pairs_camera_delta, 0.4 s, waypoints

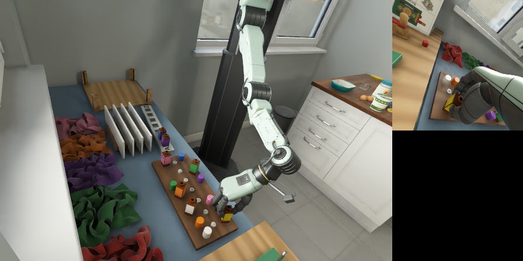R 108 274 747, -20 79 58, -97 -7 -23, 26, tips 19 33 148, 31 78 150, 8 78 149, -13 48 78. Base. Camera 709, 17 -79 -58

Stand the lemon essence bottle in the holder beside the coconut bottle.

position x=+3 y=-20 z=-12 grip=-16 thumb thumb_x=+2 thumb_y=+20 thumb_z=-6 index index_x=-1 index_y=-9 index_z=-3 middle middle_x=-1 middle_y=-8 middle_z=-3 ring ring_x=+0 ring_y=+0 ring_z=-6
